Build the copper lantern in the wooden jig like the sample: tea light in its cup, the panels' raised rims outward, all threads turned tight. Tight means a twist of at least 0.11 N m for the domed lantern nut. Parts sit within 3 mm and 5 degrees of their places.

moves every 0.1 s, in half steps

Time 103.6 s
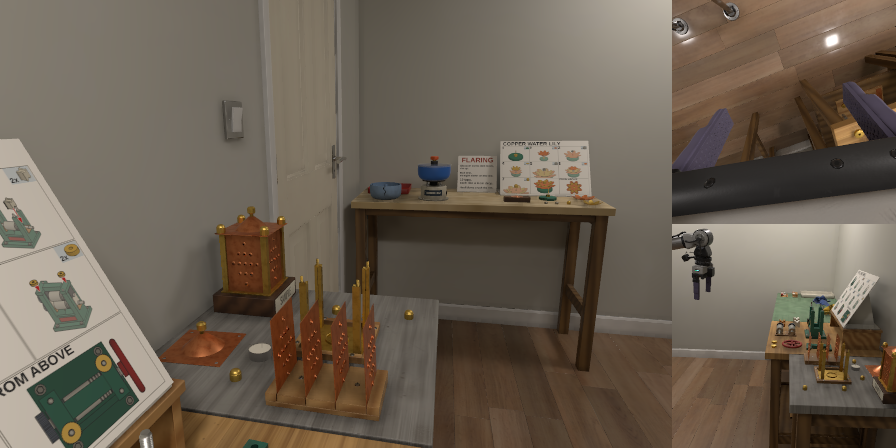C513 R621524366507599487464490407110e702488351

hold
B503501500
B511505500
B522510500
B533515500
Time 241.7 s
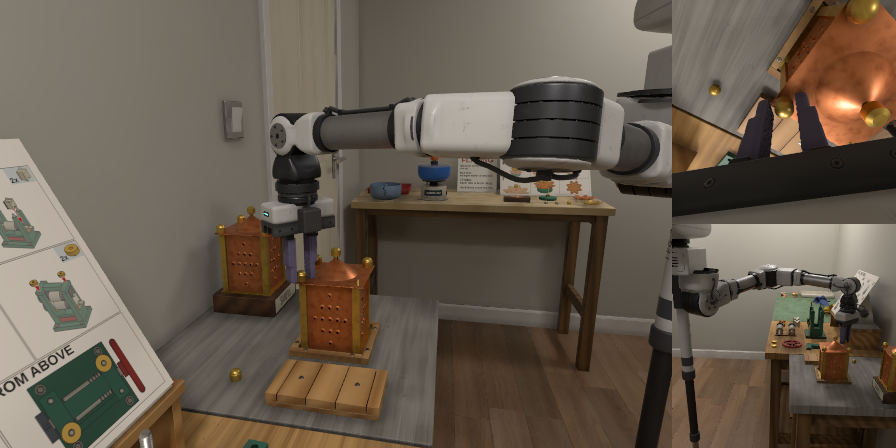C513 R480565423501600500583499555024e551503367

hold
R500500500500502500476
hold
hold
hold
hold
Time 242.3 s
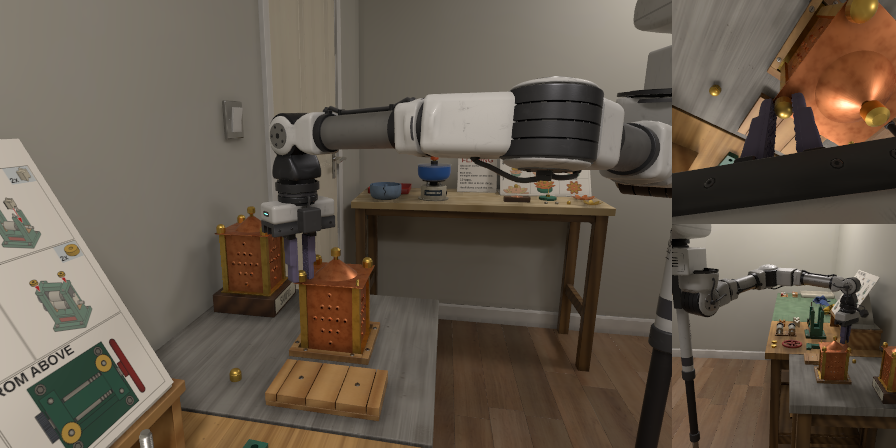C513 R480565424501600500584499555017e551503367

hold
R500500500500524500500
R500500500500568500500e502504498
R500500500500604500500
R500500500500618500500e502512496
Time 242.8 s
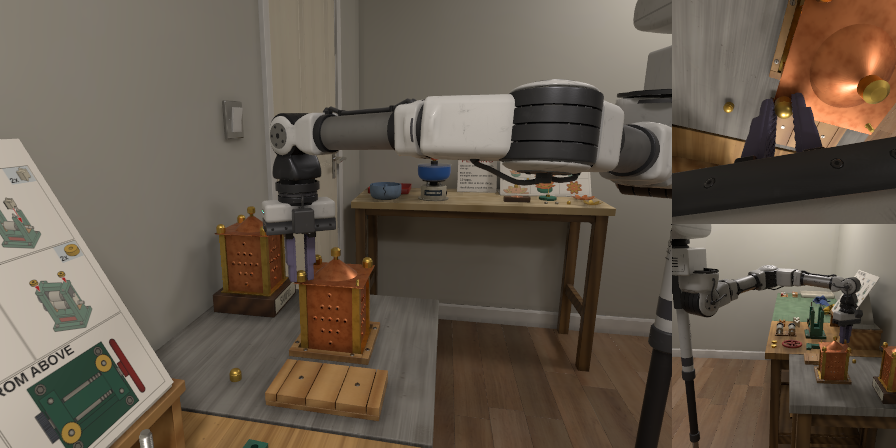C513 R480565424501600500596499527017e551504367

R500500500500618500500
R500500500500618500500e500508498
R500500500502618500500
R500500500500618500500e502504498
R500500500500618500500
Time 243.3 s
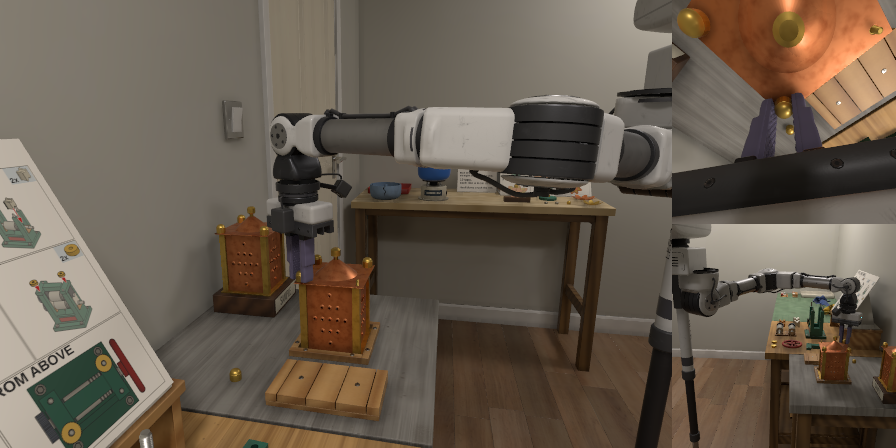C513 R480565424501600500564499423017e550507366

R500500500500620500500e498510500
R500500500500620500500
R500500500500620500500e502506498
R500500500500618500500
R500500500500618500500e502504498
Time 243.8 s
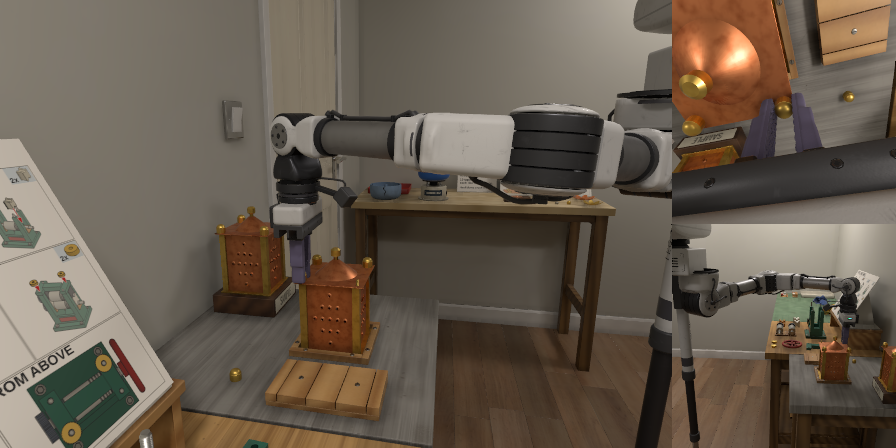C513 R480565423500600500465500406017e550509366

R500500500500618500500
R500500500500620500500e500502500
R500500502500620500500
R500500502500618500500
R500500502500618500500e496506502
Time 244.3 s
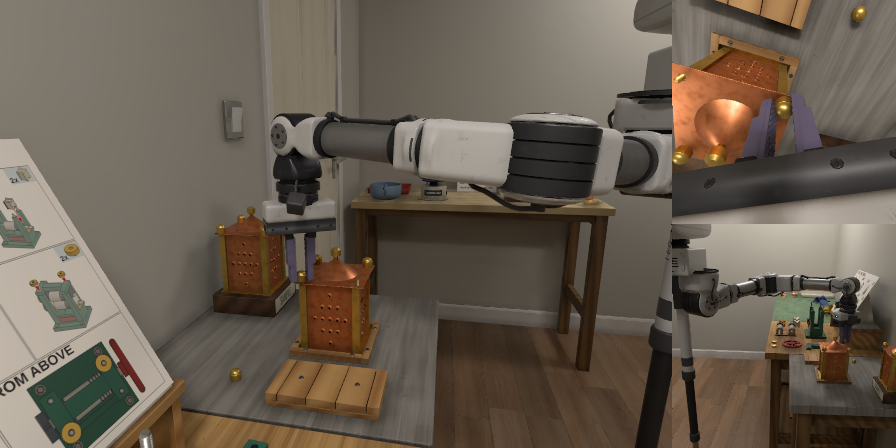C513 R480565423501600500404500473017e550511366

R500500502500618500500
R500500500500620500500e500502500
R500500500500620500500
R500500502500618500500e500504500
R500500502500618500500
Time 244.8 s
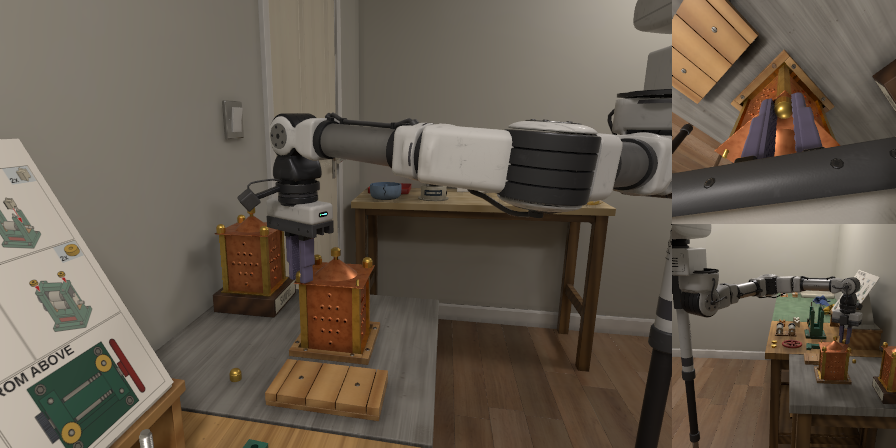C513 R480565423500600500429500570017e550513366

R500500502500620500500e500502500
R500500500500620500500
R500500500500618500500e500500500
R500500500500618500500
R500500500500594500500e500502500
